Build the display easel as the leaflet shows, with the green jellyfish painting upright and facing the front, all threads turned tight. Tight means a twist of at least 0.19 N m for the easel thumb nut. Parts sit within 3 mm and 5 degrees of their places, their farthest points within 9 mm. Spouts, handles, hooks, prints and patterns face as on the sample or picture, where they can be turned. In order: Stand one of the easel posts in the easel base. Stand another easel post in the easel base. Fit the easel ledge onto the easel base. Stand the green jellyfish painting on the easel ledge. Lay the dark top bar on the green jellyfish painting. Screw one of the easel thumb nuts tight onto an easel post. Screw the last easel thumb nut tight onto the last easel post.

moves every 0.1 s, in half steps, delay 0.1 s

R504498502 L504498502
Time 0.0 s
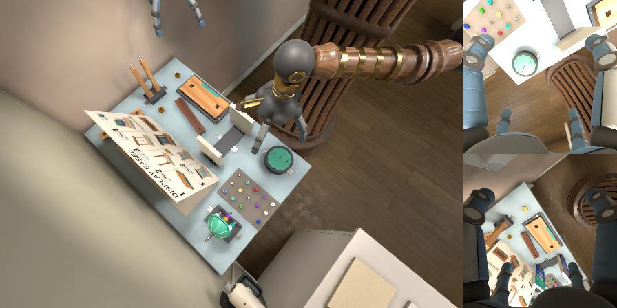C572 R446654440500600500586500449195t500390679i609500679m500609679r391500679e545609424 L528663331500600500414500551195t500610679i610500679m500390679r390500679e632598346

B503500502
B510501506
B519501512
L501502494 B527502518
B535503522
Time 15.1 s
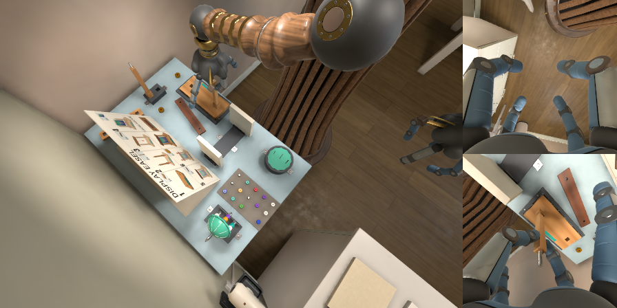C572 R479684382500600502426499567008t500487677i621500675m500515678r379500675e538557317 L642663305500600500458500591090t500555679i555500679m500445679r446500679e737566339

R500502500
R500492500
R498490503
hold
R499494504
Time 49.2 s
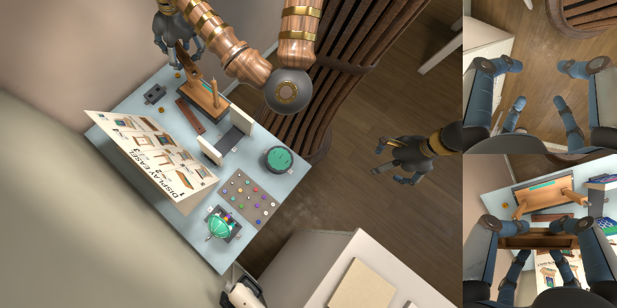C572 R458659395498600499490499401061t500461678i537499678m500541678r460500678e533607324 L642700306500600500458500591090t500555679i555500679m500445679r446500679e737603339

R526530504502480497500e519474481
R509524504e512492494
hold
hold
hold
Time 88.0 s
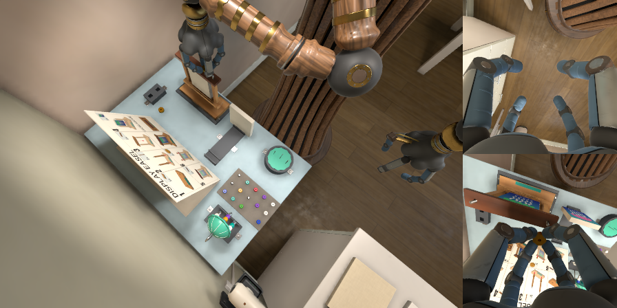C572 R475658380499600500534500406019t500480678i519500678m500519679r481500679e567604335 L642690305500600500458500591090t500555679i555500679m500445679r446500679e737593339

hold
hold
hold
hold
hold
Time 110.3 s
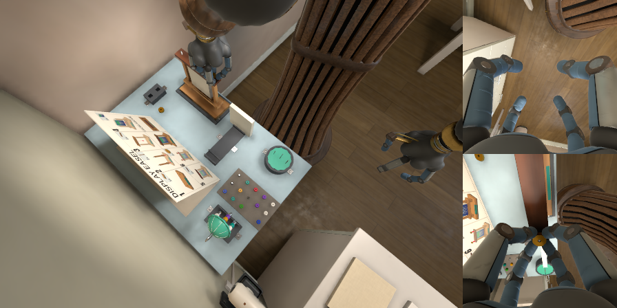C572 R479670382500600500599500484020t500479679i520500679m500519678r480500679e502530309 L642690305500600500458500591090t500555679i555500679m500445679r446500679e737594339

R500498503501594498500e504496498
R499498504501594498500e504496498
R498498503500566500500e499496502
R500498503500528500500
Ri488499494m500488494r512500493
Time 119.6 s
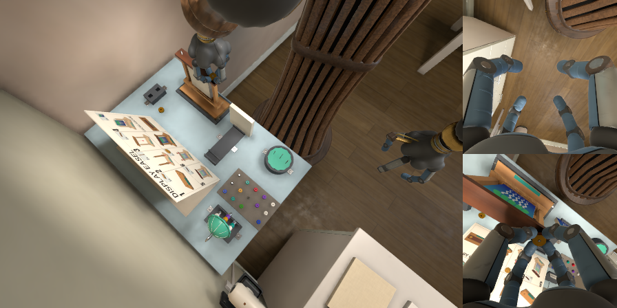C572 R479670382500600500561500421020t500480678i519500678m500519678r480500678e502530309 L642690305500600500458500591090t500555679i555500679m500445679r446500679e737593339

Rt500508496i489501495m498489495r512497494
R500498503500496500500t500504499i495501498m499495498r505499498
R500498503500492500500t500499500i501500500m500500499r499500500
R500500503500486500500m500501500
R499500502500476500500t500498499i502500499m500502499r499500499e527516493
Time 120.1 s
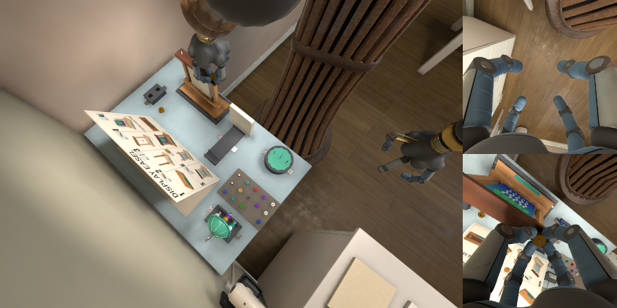C572 R479669382500600500563500423022t500479679i520500679m500520679r478500679e502530309 L642690305500600500458500591090t500555679i555500679m500445679r446500679e737593339

R499500502500448500500t500498500i502500500m501502500r499500500
R500500503500414500500t500497500i503500500m501503500r497500500e589564483
R500500503498396499500i503499500
R499500502498392499500i503499500m500503500r499500500
R499500502499392502500r499500500e608590504
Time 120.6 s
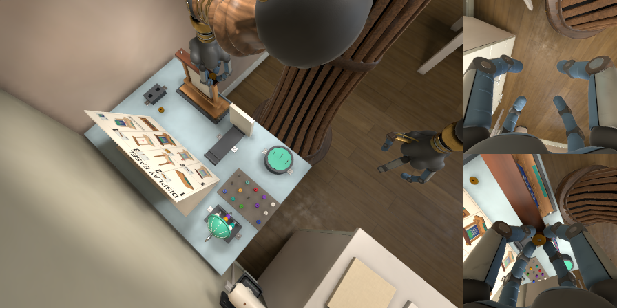C572 R480669382501600500596499473029t500475679i523500679m500523679r475499679e519543305 L642690305500600500458500591090t500555679i555500679m500445679r446500679e737593339

R499500504499392502500
R499500504500392500500i501500500
R498500503498392499500e590594533
R498502503497392500500
R498502503497390500500
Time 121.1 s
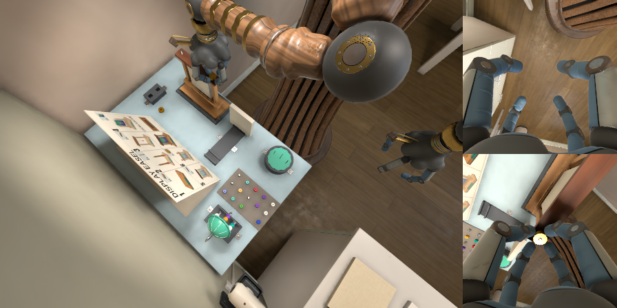C572 R480669382501600501572499569031t500475679i526500679m500525679r474499679e547568310 L642690305500600500458500591090t500555679i555500679m500445679r446500679e737593339

R499500504498390499500
R499502504498392499500e569592568
R498502503497392500500
R498502503497392500500
R499500504498392499500e549586590
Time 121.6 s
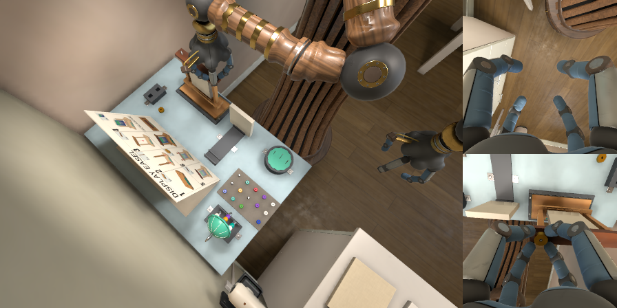C572 R480669382500600500477500597031t500475679i526500679m500525679r474499679e567594327 L642690305500600500458500591090t500555679i555500679m500445679r446500679e737593339

R498500503498392499500
R498500503498392499500e531580600
R498502503498392499500
R498500503498392499500e516568603
R499500504498392499500
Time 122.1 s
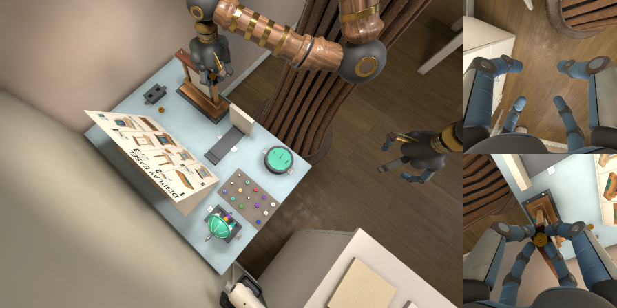C572 R480669382500600500402500519031t500475679i526500679m500525679r474499679e578620360 L642690305500600500458500591090t500555679i555500679m500445679r446500679e737593339

R499500504498392499500e503554601
R499502502498392499500
R499500502498392499500
R498500503500392497500e486536587
R498500503500396500500
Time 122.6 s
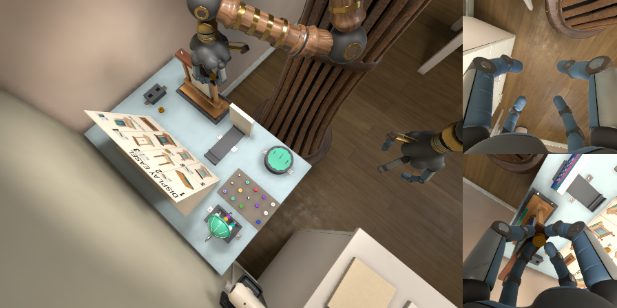C572 R480669382500600500426500432031t500475679i526500679m500525679r474499679e579630380 L642690305500600500458500591090t500555679i555500679m500445679r446500679e737593339

R498500503498402499500e492514541
R500500503500404497500e495506511
R499500502500406500500e497502500
R499500502500416500500e501500498
R499500504500450500500
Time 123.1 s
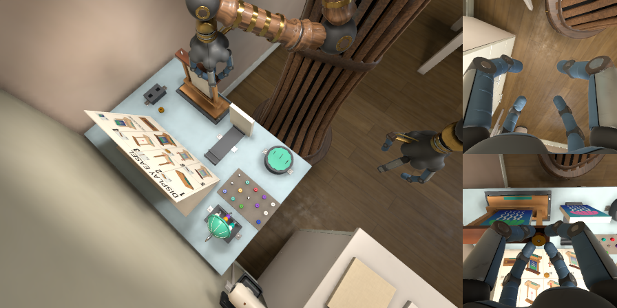C572 R480669382500600500512500401031t500475679i526500679m500525679r474499679e576634391 L642690305500600500458500591090t500555679i555500679m500445679r446500679e737593339

R499500504500484500500
R498500503
hold
hold
R496500502500500500500e501498488
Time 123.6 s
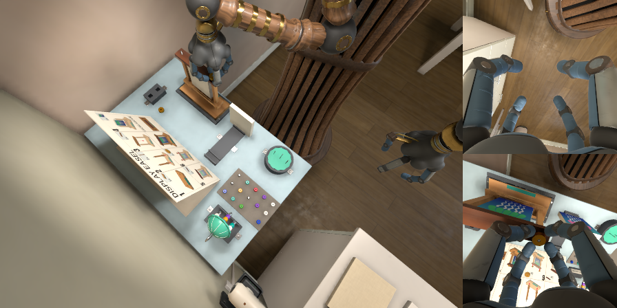C572 R480669382500600500534500406031t500475679i526500679m500525679r474499679e576634391 L642690305500600500458500591090t500555679i555500679m500445679r446500679e737593339

Re500496483
R496500502
R498500503
hold
hold
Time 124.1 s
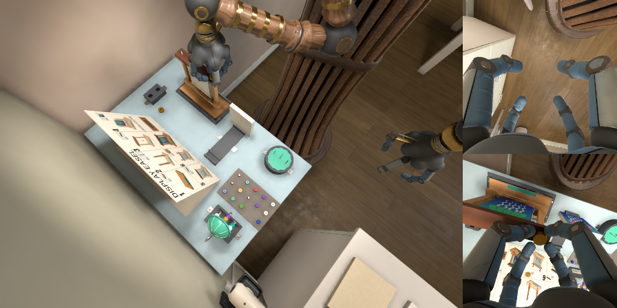C572 R479669382500600500534500406031t500475679i526500679m500525679r474499679e576633389 L642690305500600500458500591090t500555679i555500679m500445679r446500679e737593339

R499500502500504500500t500503500i497500500m500497500r503501500e504496488
R499500502500508500500t500505500i495500500m500496500r505501500e507490473
R499500502500516500500t500505500m500495500e509484457
R500500503500526500500t500505500i495500500m500495500r505500500e509476440
R498500503500540500500t500500499i500501500m500495500r505500500e509470427
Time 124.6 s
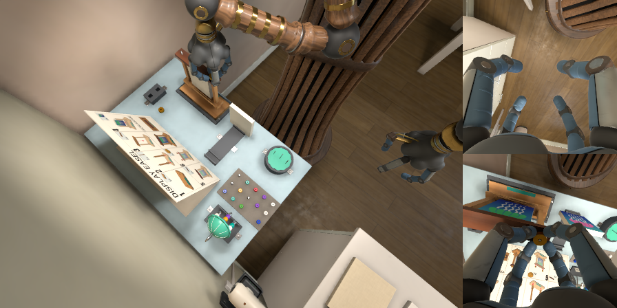C572 R479669382500600500528500404024t500478679i523500679m500522679r478500679e577631384 L642690305500600500458500591090t500555679i555500679m500445679r446500679e737593339

R498500503499550502500t500502499i498500499m500498499r502500499
R499502502499554502500t500508496i488500494m500489494r511500494
R500502503500562500500t500516492i478501488m499480488r519500488
R500500503500580500500t500519489i473501484m499474484r525500484
R499500502500596500500
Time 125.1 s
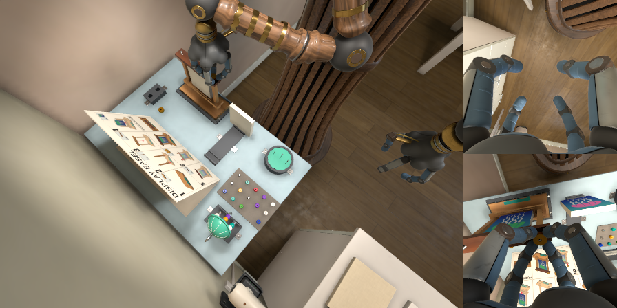C572 R479670382500600499473500404020t500481679i521500679m500520679r481500678e578621361 L642690305500600500458500591090t500555679i555500679m500445679r446500679e737593339

R499498502500602500500i475499485m501475484
R500498503500602500500
R500498503500602500500e477430409
R500498503500602500500
R499498504502602501500
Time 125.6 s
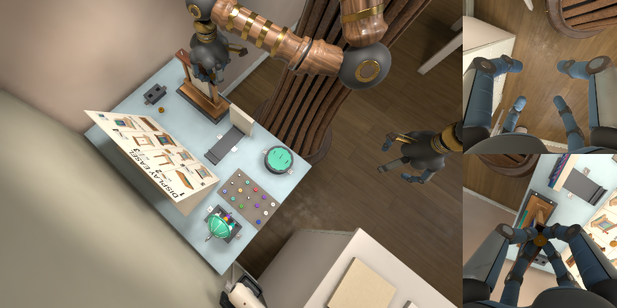C572 R479670382500600499409500459019t500481678i520501678m499520678r481500678e573606340 L642690305500600500458500591090t500555679i555500679m500445679r446500679e737593339

R500498503503594500500e467430434
R500498503500578500500e476450455
R500498503500564500500
R500498503500560500500
R500498503500560500500i475498485m502475485r524501485
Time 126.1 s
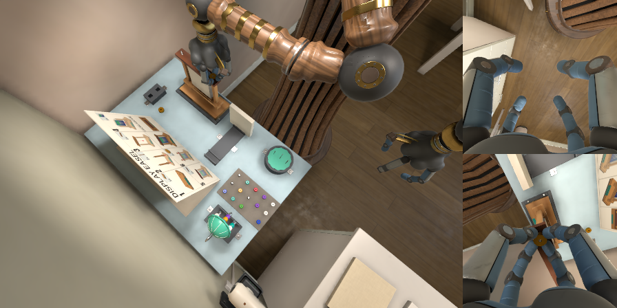C572 R479670382500600500408500538019t500481678i520501678m499520678r481500678e563590323 L642690305500600500458500591090t500555679i555500679m500445679r446500679e737593339

R500498503500560500500
R498498503500558500500
R498498503500558500500
R500498503500560500500
R500498503500560500500
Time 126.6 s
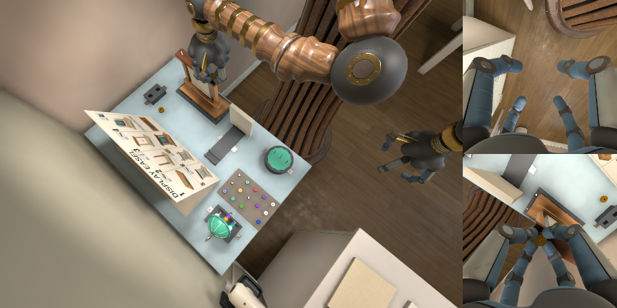C572 R479670382500600499443501582019t500481678i520500678m500520678r481500678e552576313 L642690305500600500458500591090t500555679i555500679m500445679r446500679e737593339

R499498502500560500500
R499498502500560500500
R499498502501558498500
R498498503501558498500
R499498504500560500500
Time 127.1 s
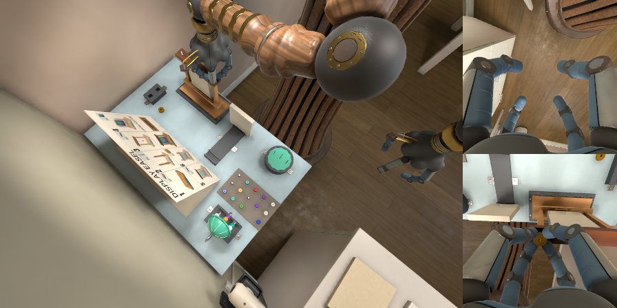C572 R480670382500600499496501600019t500481678i520500678m500520678r481500678e539562307 L642690305500600500458500591090t500555679i555500679m500445679r446500679e737593339

R500498503500560500500
R500498503500560500500
R500498503500558500500
R498498503500558500500
R498498503501560498500
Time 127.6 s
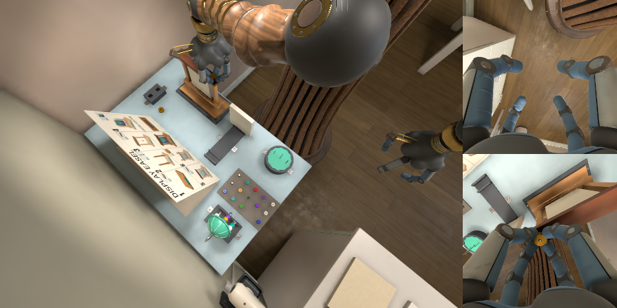C572 R480670382500600499551501586019t500481678i520500678m500519678r481500678e525548305 L642690305500600500458500591090t500555679i555500679m500445679r446500679e737593339

R498498503501560498500e474468498
R500498503500560500500e496492502
R502498501500560500500e502496501
R500498503500560500500e498492499
R499498502500558500500e494490501
